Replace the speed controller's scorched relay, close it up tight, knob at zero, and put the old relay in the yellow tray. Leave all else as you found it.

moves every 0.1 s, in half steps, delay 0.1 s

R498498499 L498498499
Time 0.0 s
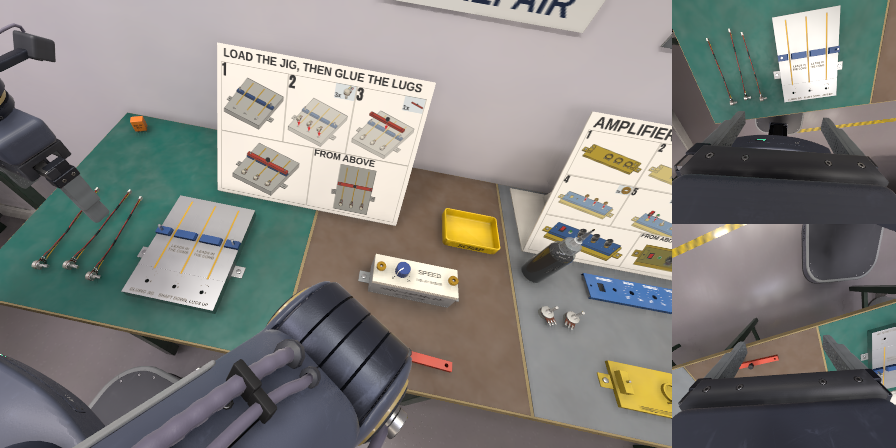C555 R500609257500600500409500541110e454508210 L415588312500600500591500459110e344507287

B501497500
B504489500
B507478500
B511467500
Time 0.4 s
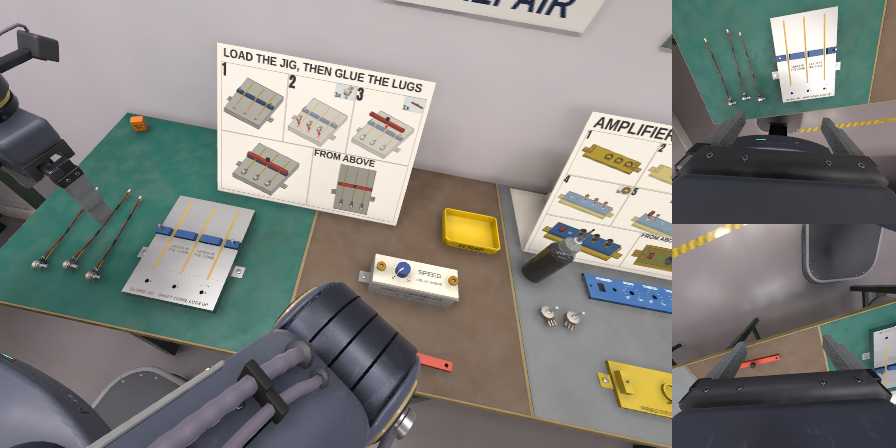C555 R504609257500600500409500541110e459508209 L419588312500600500591500459110e349507286

B514458500
B517449501
B519443501
B520438500
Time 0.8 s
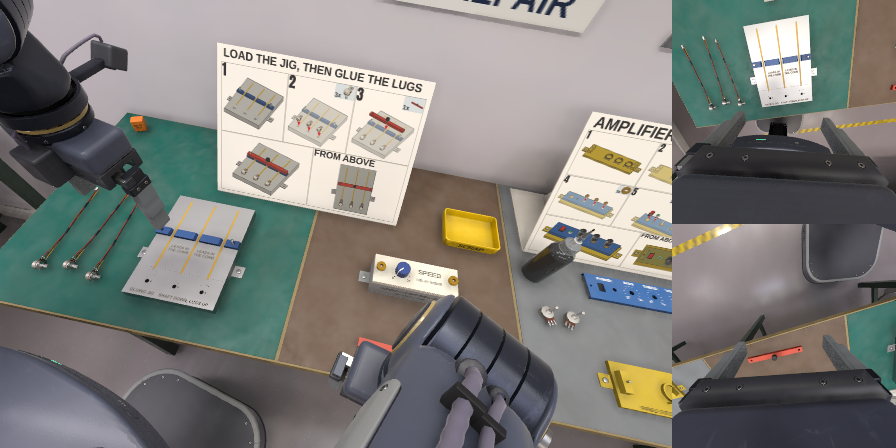C555 R525609255500600500409500541110e480508207 L441588309500600500591500459110e370507284

B521436500
B521437500
B521438500
B519441500
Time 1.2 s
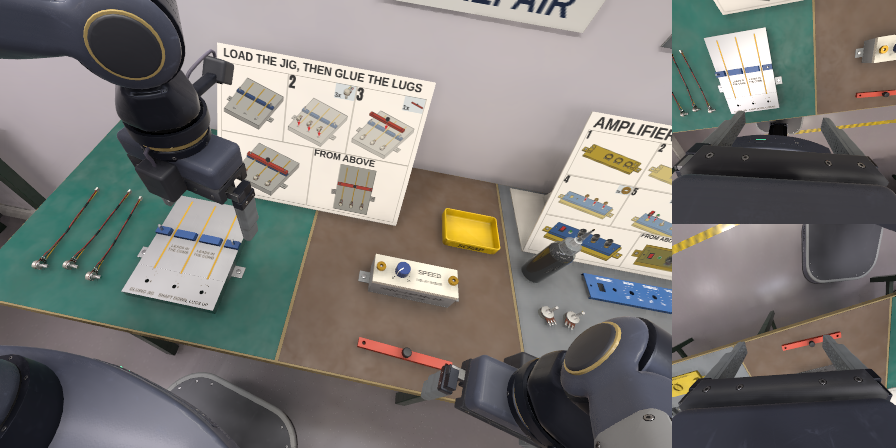C555 R554609252500600500409500541110e509508204 L470588307500600500591500459110e399507281

B517448501
B515455501
B512464500
B508475500
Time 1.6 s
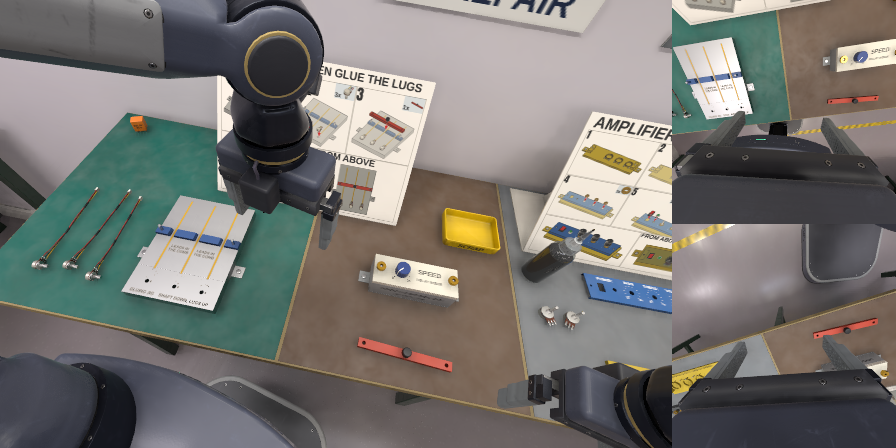C555 R573609250500600500409500541110e525508203 L489588305500600500591500459110e415507279

B504486500
hold
hold
hold
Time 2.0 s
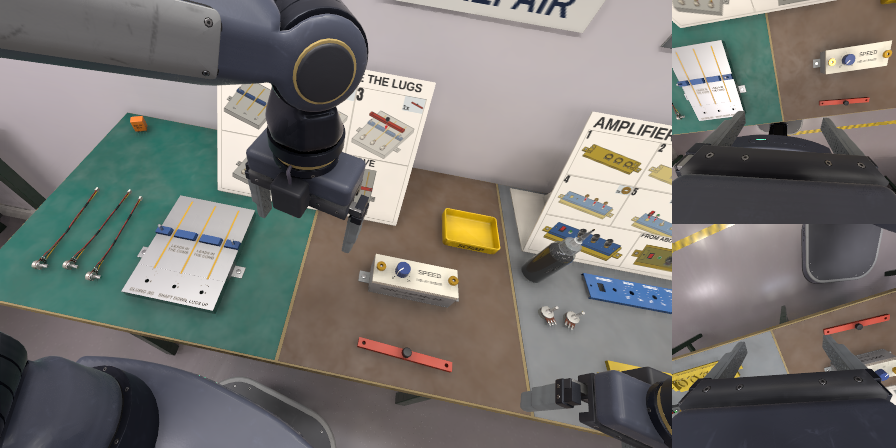C555 R578609249500600500409500541110e532508201 L493588304500600500591500459110e422507278

hold
hold
hold
hold
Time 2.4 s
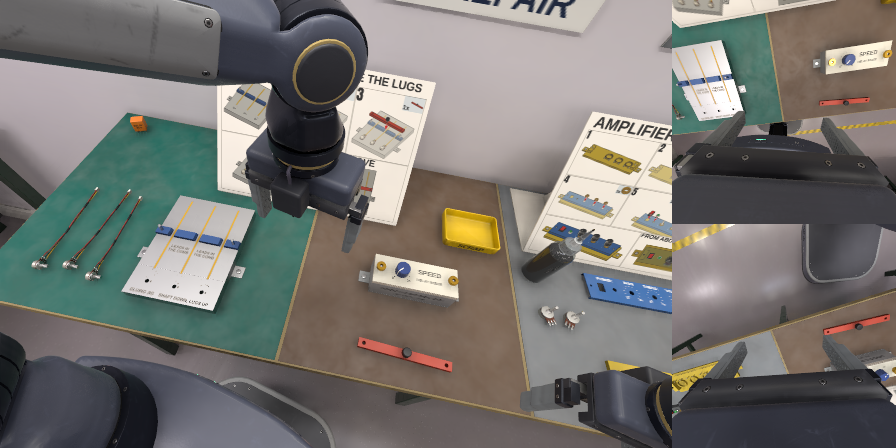C555 R578609249500600500409500541110e533508202 L494588304500600500591500459110e423507279

R489500511500508500460 L486500504500496500500
R479502529500518500460 L472504510500492500500
R461504554500532500460 L447508518500486500500
R445504573500544500500 L426510526500480500500
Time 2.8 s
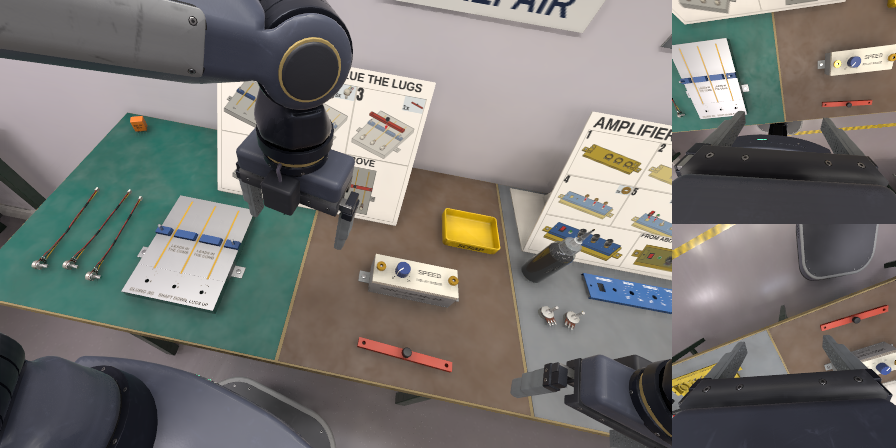C555 R575610255500600500415500552110e534508204 L488589306499600500594500465110e419506278

R437506587500552500500 L411512532500474500500
R436506592502554499460 L405512534500472500500
R436508592502556499460 L405512534500472500500
R432508595502558499500 L402514535500472500500
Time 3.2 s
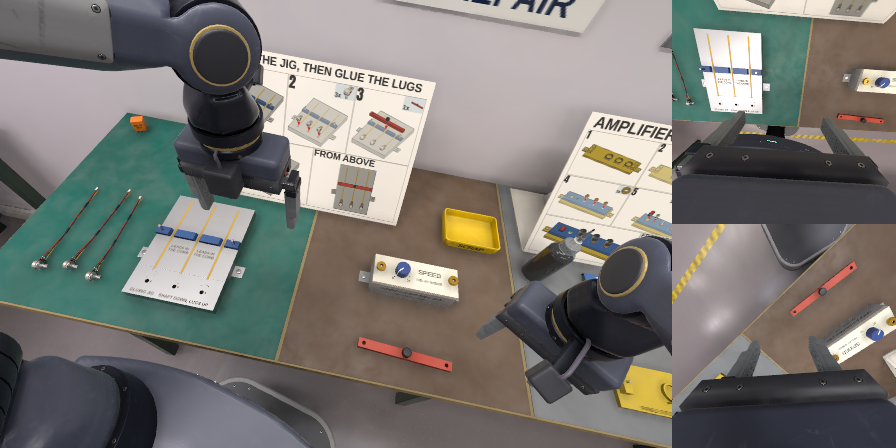C555 R561611275500600500441500581055e539510213 L469592313500600500599500484110e406506276

R434508592500556500500 L404514536500472500500
R434508592500556500500 L404514536500470500500
R436508592502558499500 L404514534500470500500
R437508589502556499500 L405514534500472500500
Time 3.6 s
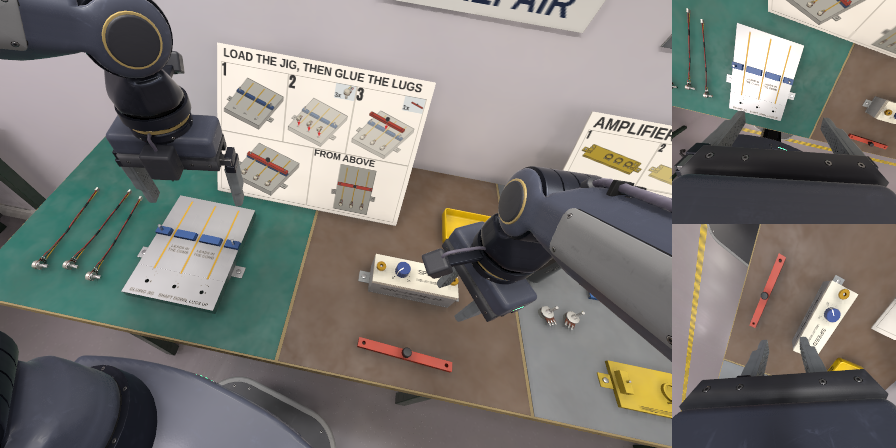C555 R547614295500600499479501598044e541512229 L449595321501600499600499505110e396506272

R441510582502552499500 L409512533502474501500
R451514571502548499500 L418512528501476502500
R470522543502538499500 L441508520500482500500
R486526518502526501500 L464504514500490500500
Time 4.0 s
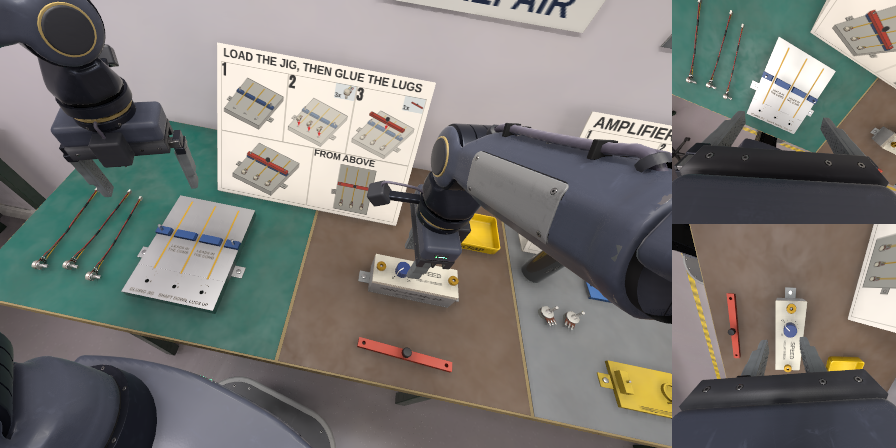C555 R537617309501600499513500599044e537516244 L432598327501600499597499522110e391507269

R497518503 L483500505502494501500
R500506500500504500500
hold
hold
